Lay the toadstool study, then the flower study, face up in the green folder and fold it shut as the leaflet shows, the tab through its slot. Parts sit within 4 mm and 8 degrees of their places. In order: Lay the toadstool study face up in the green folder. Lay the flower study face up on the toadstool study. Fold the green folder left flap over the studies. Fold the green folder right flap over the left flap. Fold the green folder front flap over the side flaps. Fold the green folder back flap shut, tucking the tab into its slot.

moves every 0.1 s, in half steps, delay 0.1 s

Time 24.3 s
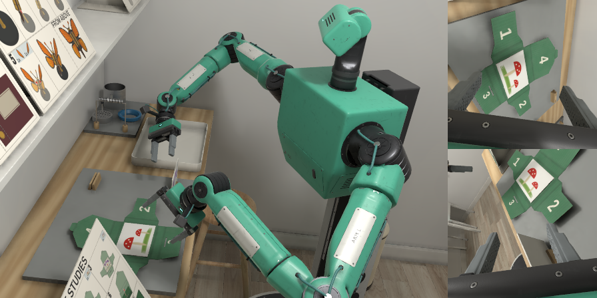C529 R470720628502551414422555531066e527652736 L474716529442577528432436535110e571702453

R534484567489488535495e560462519
R534486565489486535500e556472515
R532492563489486535500
R526504560491488535500
R521514554491488535500
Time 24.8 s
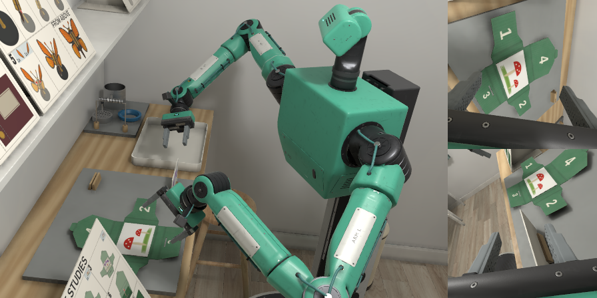C529 R478717646497543410406529517061e543641741 L475716529442577528432436535110e571702453

R514528545491488533500
R507542533491490529490
R504566522492492523500
R503582512495494516495
R502574500499496510500
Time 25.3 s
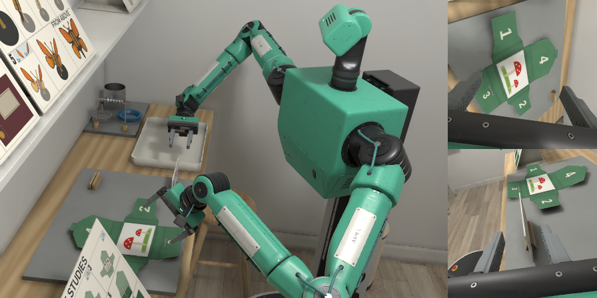C529 R481727657494534406400503508051e544644741 L475716529442577528432436535110e571702453

R503556494
R503528494
hold
hold
hold
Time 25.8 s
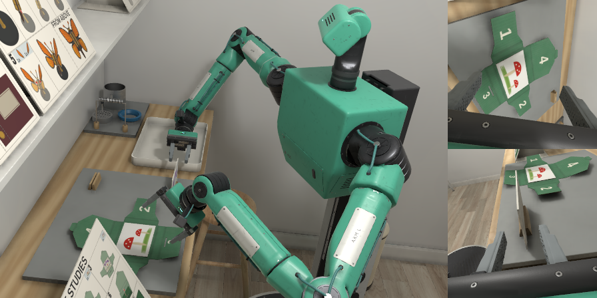C529 R481740657494533406400499506046e536650740 L474716529442577528432436535110e571702453

R502510480500500500492
R500520458500500500484
R499528444
R499526446
R503516466
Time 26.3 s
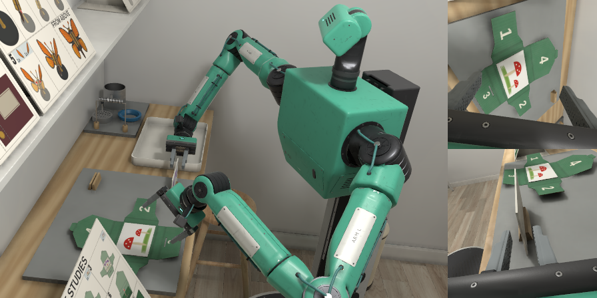C529 R480743650494533406400499506030e531653738 L474716528442577528432436535110e571702453

hold
hold
R502498500500500500485
hold
hold
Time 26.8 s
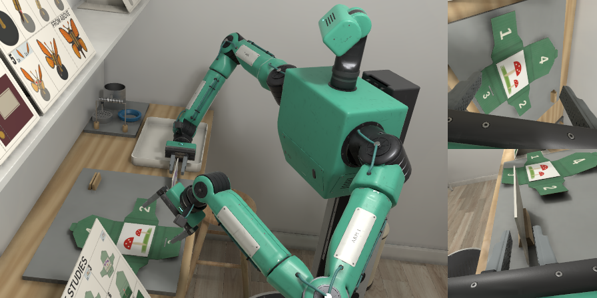C529 R480746646494533406400499506024e528655737 L475716529442577528432436535110e571702453

hold
R504496500500500500485
hold
hold
hold
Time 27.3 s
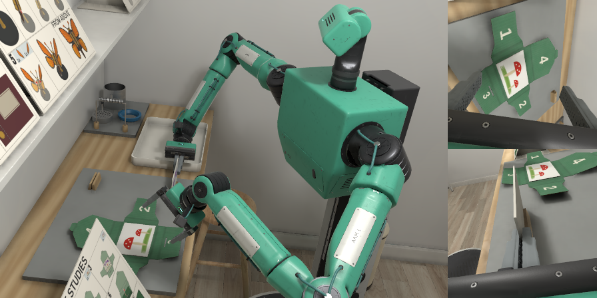C529 R480746645494533406400500506002e528655737 L474716529442577528432436535110e571702453

R502474498
R502448498
R502428498502502496500
R504418496503502488500
R503408492504504478500
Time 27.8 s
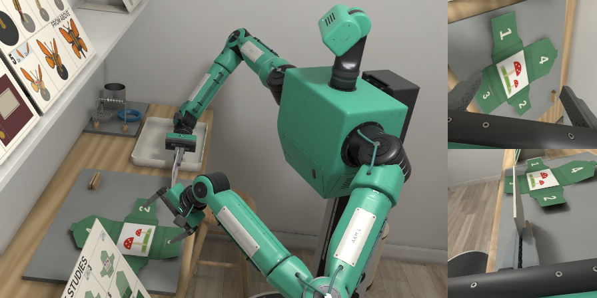C529 R480735645494534406400502507002e533651739 L474716529442577528432436535110e571702453

R501404488505508469500
R498412478507510465500
R493428470507508465500e512490503
R486452457505508465500e486508497
R481472446505510465500
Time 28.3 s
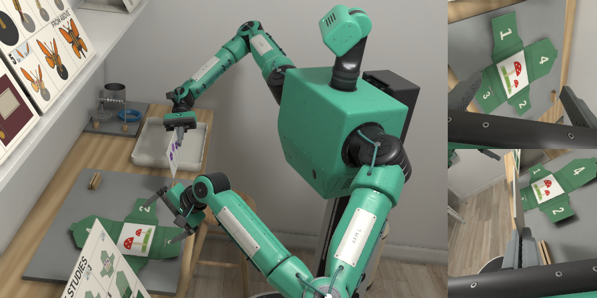C529 R480715641499540408404526513002e542643741 L475716528442577528432436535110e571703453

R478490436507510465500
R473504428507508465500
R471512424507508465500
R471514424507510465500
R471514422507510465500
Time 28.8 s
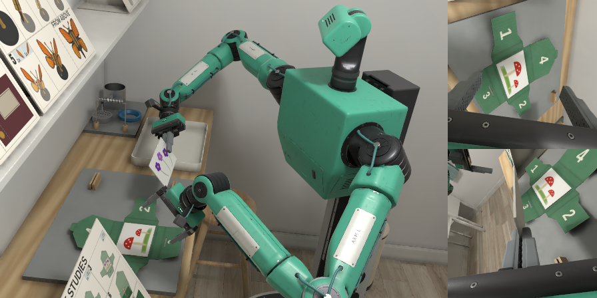C529 R472713622506545411421557523002e528652737 L474716529442577528432436535110e570703453

R471514422507510465500
R473514424507510465500
R473514424509510465500
R471514422509510465500e428540440
R471514422507510465500
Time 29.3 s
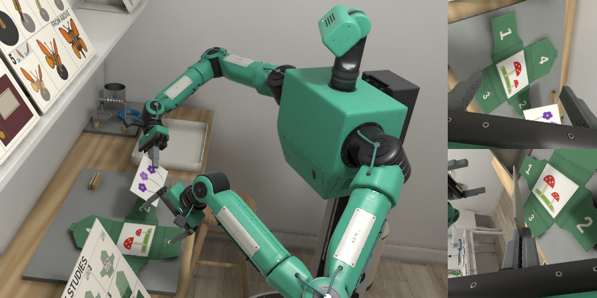C529 R464717604513547413443575532002e510667726 L474716529442577528432436535110e571703453

R473518426507510465500
R480526432507508465500
R484534435507508465500
R489542441507510465500
R495554448509510467500
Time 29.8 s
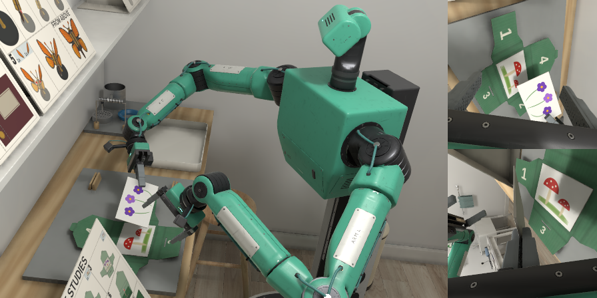C529 R457725584523546414476588541002e494676709 L474716528442577528432436535110e571703453

R500560456507510469500
R503554464506508473500
R503542472504506478500
R503522484503504488500
hold
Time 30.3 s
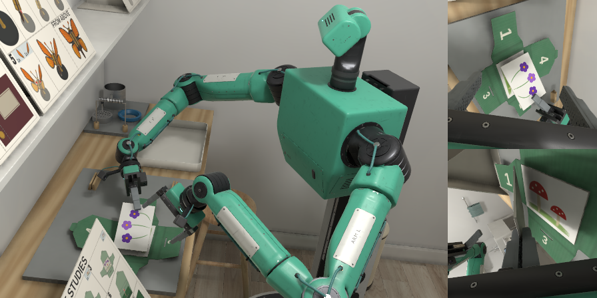C529 R456739574529544415501589546002e487685697 L474716528442577528432436535110e571703453

hold
hold
R504506502
R506512501
R506510501
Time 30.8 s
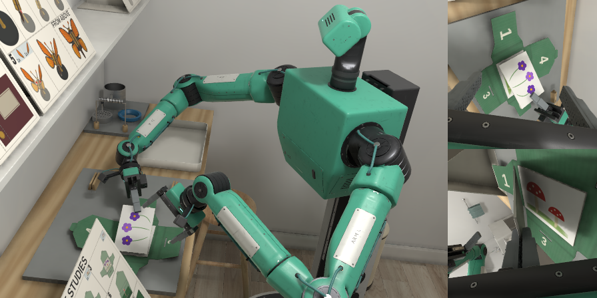C529 R456740574529544415502589546002e487686696 L474716528442577528432436535110e571703453

R504502500500500498538
hold
hold
hold
hold
hold
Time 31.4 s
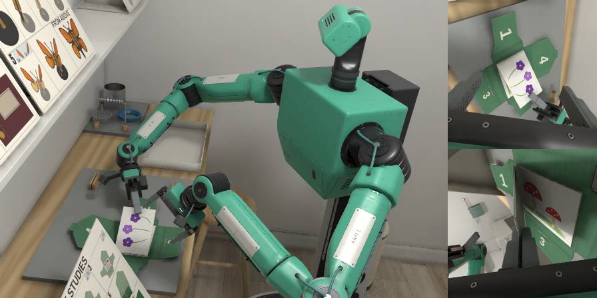C529 R456741574529543415503589546002e487687696 L474716528442577528432436535110e571703453

hold
hold
R502500502502500502500
R502514504514500501500
R503528508526500500500
